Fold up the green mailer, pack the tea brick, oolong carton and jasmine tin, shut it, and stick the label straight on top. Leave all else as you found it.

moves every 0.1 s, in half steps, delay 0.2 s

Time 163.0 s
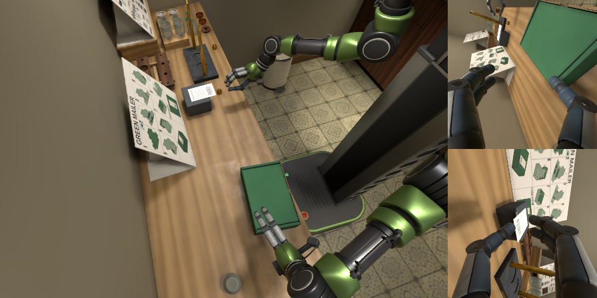C561 R497682431409525467476403494022t500480646i512519647m488519646e609615405 L523669281466546582537587467090t500554645i512447647m488447647e605612290

R469556514494504532500
R480538503495504520500
R492520500 L502498500
hold
hold
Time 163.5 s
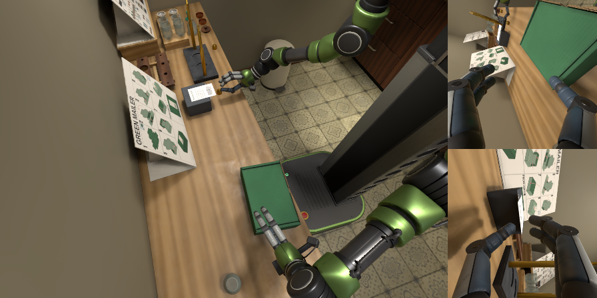C561 R491691436405504469496400499022t500480646i512519647m488519646e596616414 L523669281466546582538587467090t500554645i512447647m488447647e605612290

hold
hold
R494500498
R486500497
R474500493
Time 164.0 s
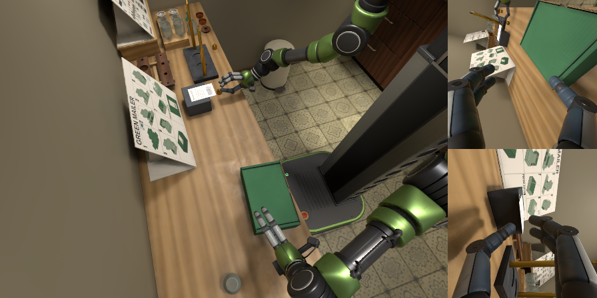C561 R491691436405504469496400499022t500480646i512519647m488519646e596616414 L523669281466546582538587467090t500554645i512447647m488447647e605612290

R465502490
R461502490
R461502490
R470502491
R478500493
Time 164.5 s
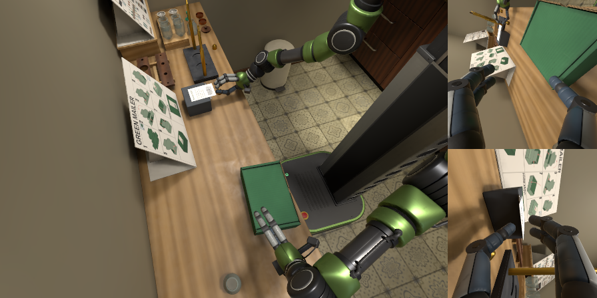C561 R484692434405504469496400499022t500480646i512519647m488519646e591615416 L523669281466546582538587467090t500554645i512447647m488447647e605612290

R490500496
hold
hold
hold
Rt500505500i500494500m500496500
hold
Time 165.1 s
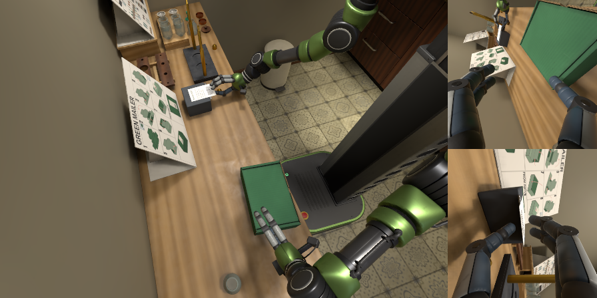C561 R481692433405504469496400499022t500480646i512519647m488519646e589615418 L523669281466546582538587467090t500554645i512447647m488447647e605612290

Rt500505500i500494500m500495500
R500498500500500502500t500505500i500494500m500495500
Rt500505500i500494500m500495500
Rt500505500i500494500m500495500
Rt500505500i500494500m500495500
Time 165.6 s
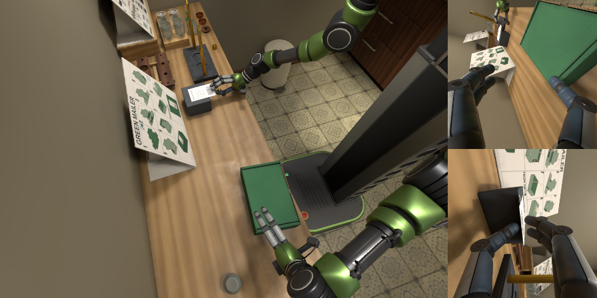C561 R480692433405503469497400499007t500487646i512510647m488512647e589615418 L523669281466546582538587467090t500554645i512447647m488447647e605612290

Rt500505500m500495500
R504498500t500505500m500495500
R506494502t500502498i500496498m500499499
R512490503t500505497i500494497m500498498
R518484505500500498500
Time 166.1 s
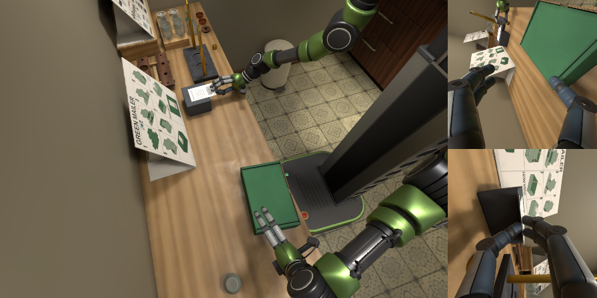C561 R481691433405503469497400499000t500491646i512507648m488507647e589615418 L523669281466546582538587467090t500554645i512447647m488447647e605612290

R528478509502500494500t500507497i500495498m500498499
R537472510504500490500i500496499m500497499
R539470512505500486500m500496499
R541470512505500484500t500505498
R541470514505500482500
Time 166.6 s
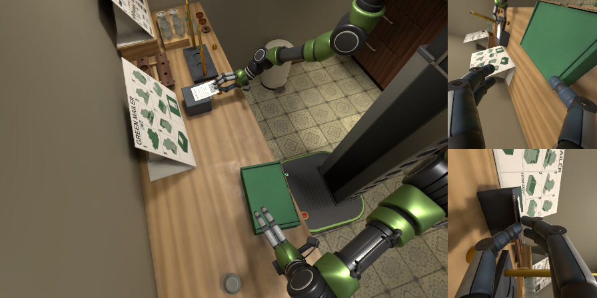C561 R486687435405509469492400497000t500492645i512505647m488507646e597616413 L523669281466546582537587467090t500554645i512447647m488447647e605612290

R545468516507500480500
R549470518507500478500
R557470519507502478500
R559474519507502480500
R555476517507500482500
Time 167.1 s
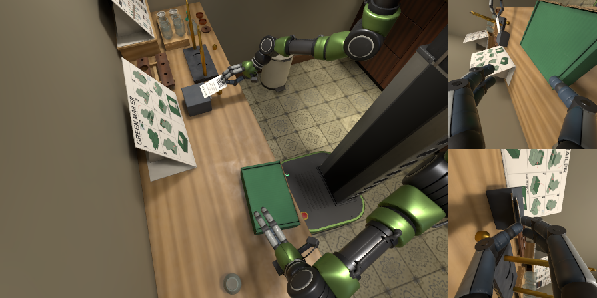C561 R495682438408524470477403492000t500492645i512505647m488507646e606615407 L523669281466546582538587467090t500554645i512447647m488447647e605612290

R543482514505500486500
R526488509
hold
hold
hold
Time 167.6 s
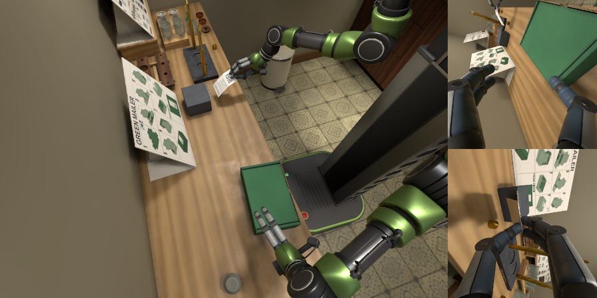C561 R503679440410534471468406489000t500492645i512505647m488507646e610614403 L523669281466546582538587467090t500554645i512447647m488447647e605612290

R501492484500500496500
R498484464502500492500
R497472434503500488500
R494462412505500484500
R495454396505498482500
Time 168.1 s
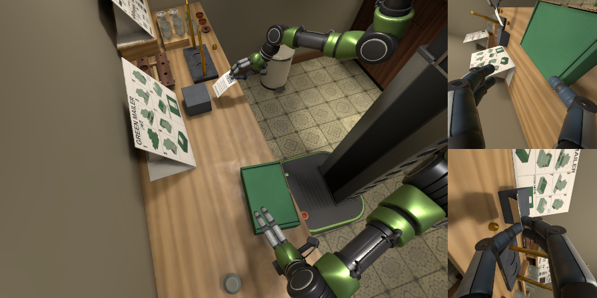C561 R503677436412538472464407489000t500492645i512505647m488507646e613614402 L523669281466546582538587467090t500554645i512447647m488447647e605612290

R495452390507498482500
R499456390505500482500
R505460390505500482500
R515470389503500484500
R525476387503498488500
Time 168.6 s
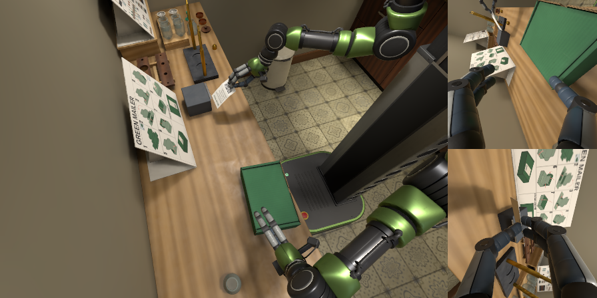C561 R502668413418551474452414484000t500492645i512505647m488507646e622612406 L523669281466546582538587467090t500554645i512447647m488447647e605612290

R531482386
R535484386
R537488388
R537486388i500497499m500496498
R537488388
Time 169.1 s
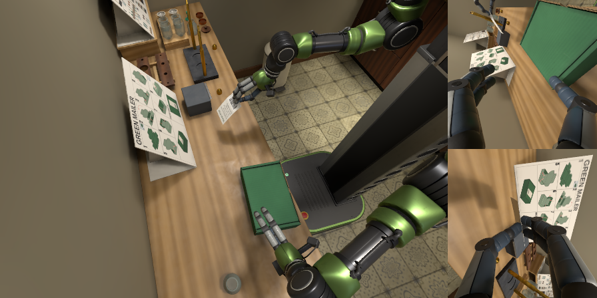C561 R507664389421556475447417483000t500492645i512505647m488507646e627611417 L523669281466546582537587467090t500554645i512447647m488447647e605612290

R537488386
R537486386
R537486386
R537486386
R537488386
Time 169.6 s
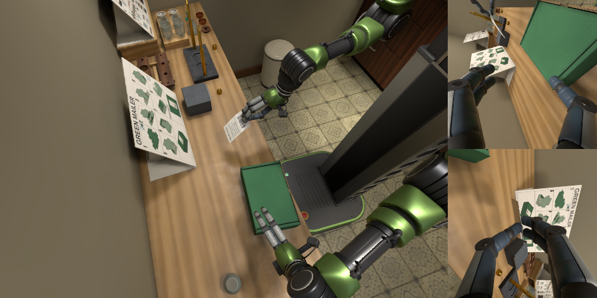C561 R514662366421555475447417483000t500492645i512506647m488506646e620612427 L523669281466546582538587467090t500554645i512447647m488447647e605612290

R537488386
R539488388498500504500
R541492390496500510500
R547500394495500514500
R555512399495502522500
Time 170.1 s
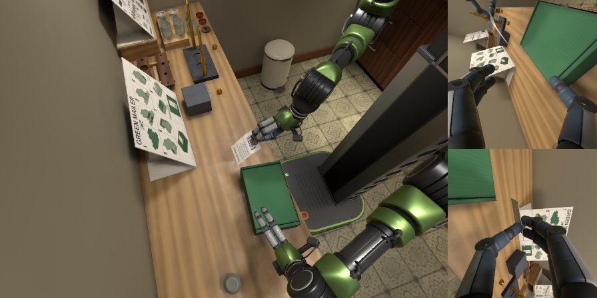C561 R522660342419553475449415483000t500492645i512506647m488506646e608614424 L523669281466546582538587467090t500554645i512447647m488447647e605612290

R563522405493506528500
R570526407492510534500
R572526408490512539500
R568522415488514539500
R560518425488512537500
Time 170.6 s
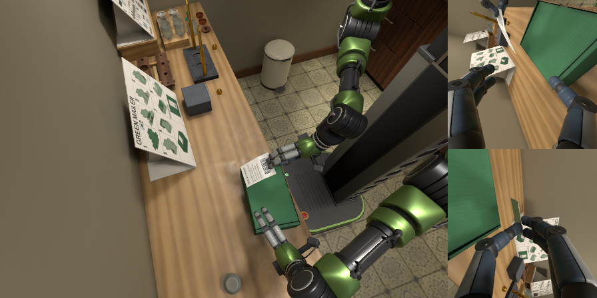C561 R533663322409534478467406489000t500492645i512506647m488506646e600615415 L523669281466546582538587467090t500554645i512447647m488447647e605612290

R544510450489508525500
hold
hold
hold
hold
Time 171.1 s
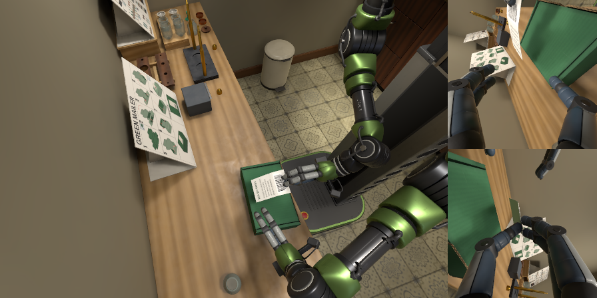C561 R541665312403517482483402496000t500492645i512506647m488506646e598615404 L523669280466546582537587467090t500554645i512447647m488447647e605612290

hold
hold
hold
hold
hold
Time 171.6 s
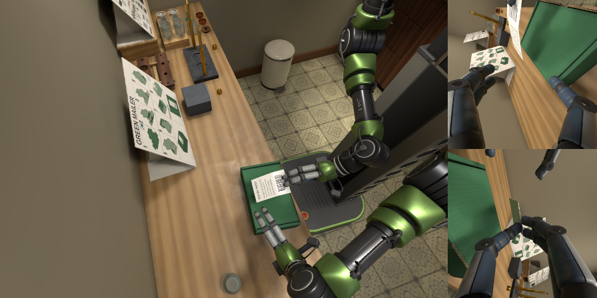C561 R541665312403518481483402497000t500492645i512506647m488506646e598615405 L523669280466546582537587467090t500554645i512447647m488447647e605612290

R500506508
R499516514
R497532522500498500500
R495542526500496500500 L500498506500502500500
R497550524 L497500524498508502500
R499552520500496500500 L490502549498518504500
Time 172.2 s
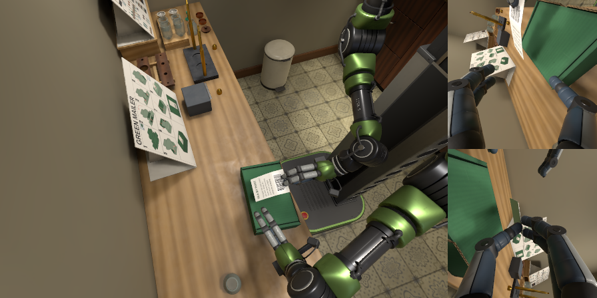C561 R541669314403518481483402496000t500492645i512506647m488506646e599615406 L523669280466546582537587467090t500554645i512447647m488447647e605612290

R501548512 L486506579496532506500
R502542506500498496500 L481508599494542508500
R504534504502500490500 L479508607492544508500
R506528504503500486500 L481506599492540508500
R508522504503500484500 L487504573496528506500
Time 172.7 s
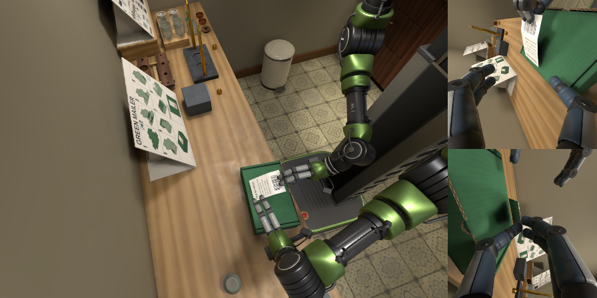C561 R541679316404518479482402496000t500492645i512506647m488506646e598615405 L521670293480547586528587459090t500554645i512447647m488447647e602611292

R508516504503500486500 L494500542498518504500
R506508502502500492500 L499500518
hold
hold
hold
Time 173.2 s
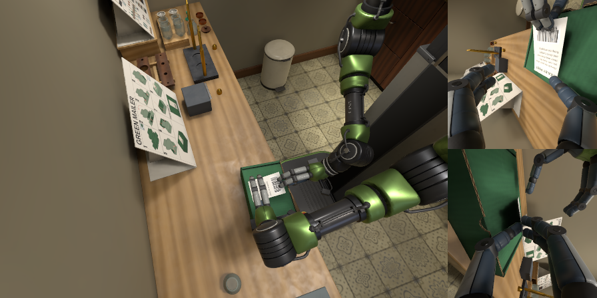C561 R542683317406527480474404494000t500492645i512506647m488506646e598615405 L519671305493548587517587453090t500554645i512447647m488447647e599611294

hold
L499500514500500498500
L493502528500504494500
L488506547501506488500
R502500502 L483508559503510486500
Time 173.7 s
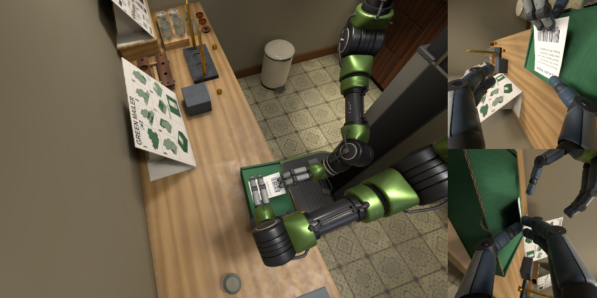C561 R542683317406527480473404494000t500492645i512506647m488506645e598615405 L518672306494548587518587453090t500554645i512447647m488447647e598611295

L483512559503508486500
L488514549501506488500
L493522530
L499528516500502496500
L500528506
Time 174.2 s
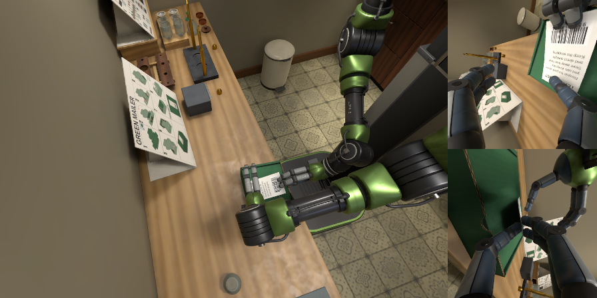C561 R542683317406527480473404494000t500492645i512506647m488506646e598615405 L515675317503547588524585454090t500554645i512447647m488447647e590608296

L502524502
Rt500504499i500495498 L502508500
L504492502
L504478504
L508468504t500504500
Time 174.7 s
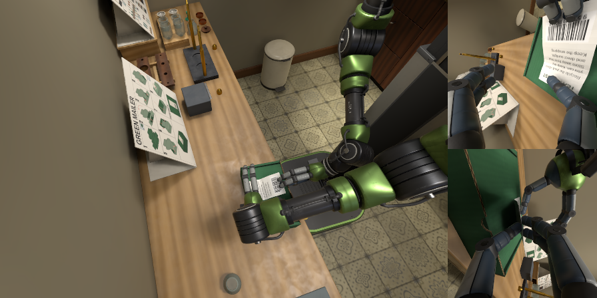C561 R542683317406527480473404494000t500492646i512506648m488506645e598615405 L515678317503547588524585454087t500551645i512447647m488447647e588607295

L520472505t500501500
R500500502 L534482506
L536496508
R498500500 L532508506
L518520505
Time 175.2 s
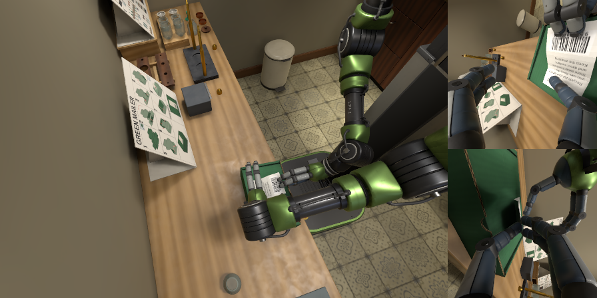C561 R542683317406527480473404494000t500492646i512506648m488506645e598615405 L520674318503547588524585453090t500554645i512447647m488447647e595610297

L508530504
L502530502
L502528502
L504522502
Lt500506500
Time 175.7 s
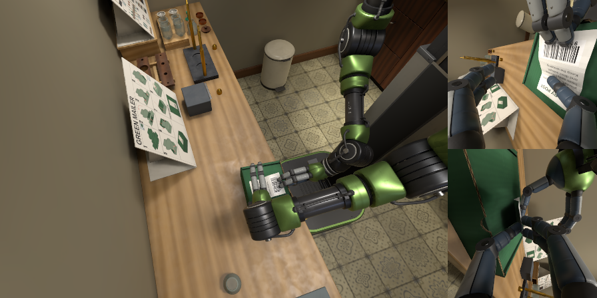C561 R542683317406527480473404494000t500492646i512506648m488506645e598615405 L521678318503547588524585454085t500549646i512447647m488447647e595610297

Lt500509500
Lt500512500
Lt500514499
Lt500516499
Lt500517498
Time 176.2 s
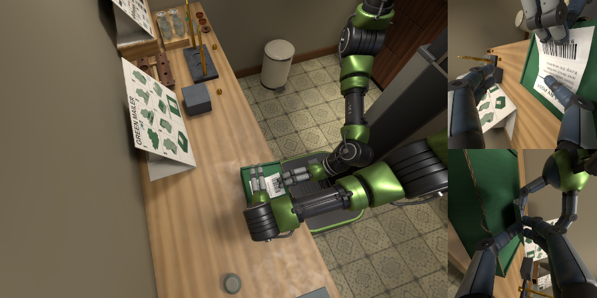C561 R541683317406527480473404494000t500492646i512506648m488506646e598615405 L521680318504547588524585453082t500546646i512447647m488447647e594609297

Lt500518498
Rt500502499i500498499m500498499 Lt500520498
Rt500501500i500499500m500499500 Lt500521497
Rt500498500i500502500m500502500 Lt500522497
Rt500497500i500503500m500503500 Lt500523496
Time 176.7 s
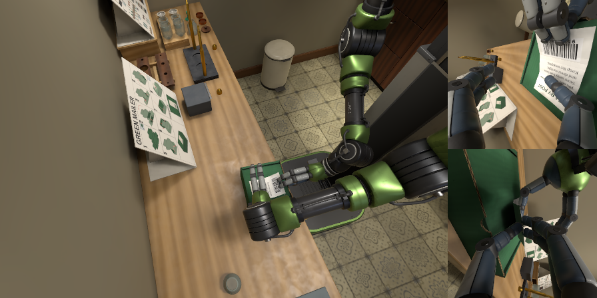C561 R541683317406527480473404494000t500491646i512506648m488507646e598615405 L521679318504547588524585453083t500547646i512447647m488447647e594609297

Rt500495500i500504500m500504500 Lt500524496
R500500502t500492500i500510500m500508501 Lt500525495
Rt500484499i500515499m500515501 Lt500526495
Rt500484499m500511501 Lt500527495
Rt500487499m500507500 Lt500527494
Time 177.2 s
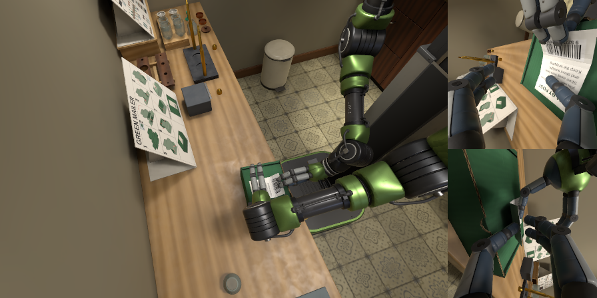C561 R541683317406527480473404494016t500482646i512516647m488515646e598615405 L521679318503547588524585453085t500549646i512447647m488447647e594609297

Rt500488500i500503500 Lt500528494
Rt500489501 Lt500529493
Rm500501500 Lt500529493
Rt500489502 Lt500530493
L506514500
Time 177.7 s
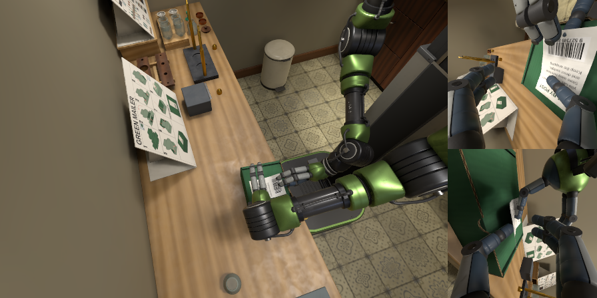C561 R541682317406528480473404494029t500477643i512523647m488522647e598615405 L521679319503547588524585453086t500550646i512447647m488447647e594609297

R506506504t500489503 Lt500531492
R516506505 Lt500532492
R530506509
R543506510 Lt500533491
R555508513
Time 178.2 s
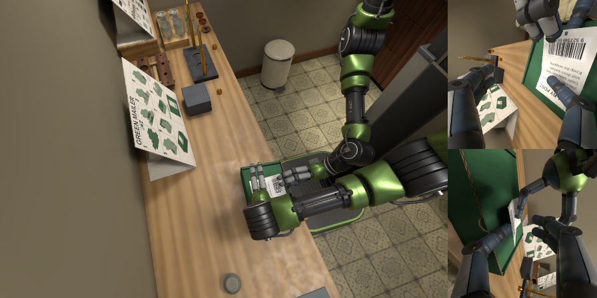C561 R542682317406527480473404494032t500474646i512523647m488523647e598615405 L521679319504547588524585454086t500551646i512447647m488447647e594609297

R565508515t500494500 Lt500534491
R561502513502498498500 Lt500533491
R542490508502498496500t500496500 Lt500533490
R518472503503496486500t500504499 Lt500533490
R502450502507492474500t500507499
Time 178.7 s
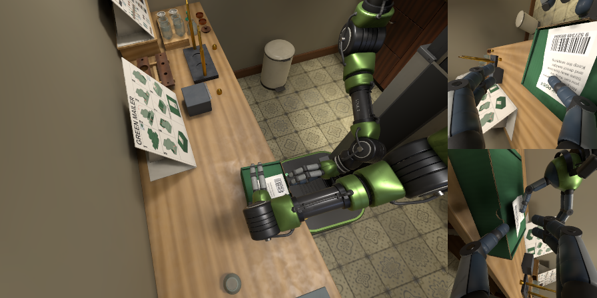C561 R553682319406528479473404494038t500468647i512523647m488523647e599616408 L522678319504547588524585453089t500553646i512447647m488447647e594609297

R490440498506488468500t500507499
R478446495507488472500
R453466488505492480500
R421486484
R401502479
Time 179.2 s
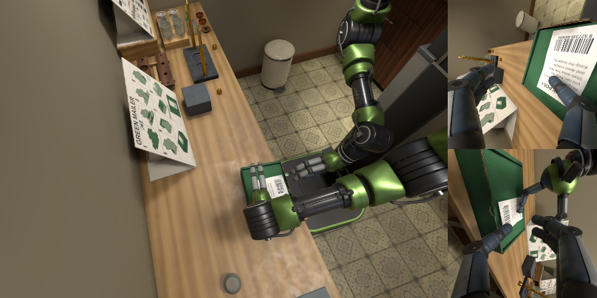C561 R551673319414545475457411487031t500475646i512523647m488523647e599616414 L522678319504547588524585453089t500554645i512447647m488447647e594609297

R401510481
R421520484
R451532490 Lt500533490
R476544495
R490550498
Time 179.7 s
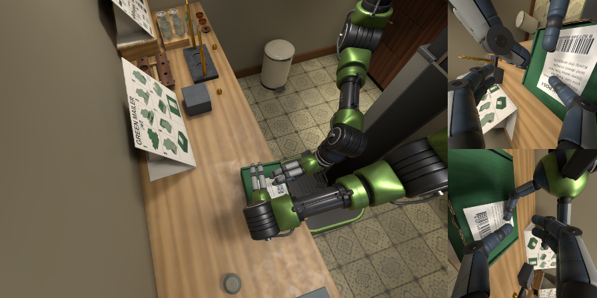C561 R534676315415547475455412486030t500475646i512523647m488523647e598615407 L522678319504547588525585453089t500553646i512447647m488447647e594609297

R496548500
R500540500
R504528500
R512516501500498496500
R520512505502500494500
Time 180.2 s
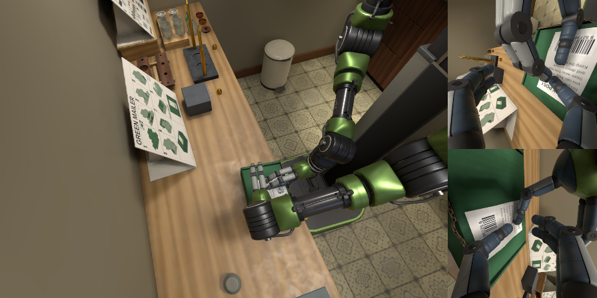C561 R533684315415547475455412486029t500477645i512523647m488523647e597615404 L522678319504547588525585453089t500554645i512447647m488447647e594609297

R528510507502500494500
R532510506502500494500t500495501
R534508508502500494500
R528502507502500496500t500495501 L504512500
R520494505t500494501 L504504500
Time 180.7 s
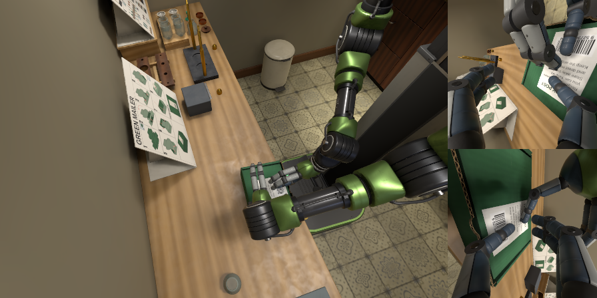C561 R538685316418551475451414485027t500479645i512523647m488523647e597615406 L522678319504547588525585453089t500553646i512447647m488447647e594609297

R514480505 L504492500
R508466506500500500500t500495500 L504480496500500502500t500531490
R507456520500494500500t500499500 L511472477498496506500
R504454548500486500500t500502500 L522468449497492512500t500522492
R504454582500478500500t500503500 L532464418493486518500t500514495
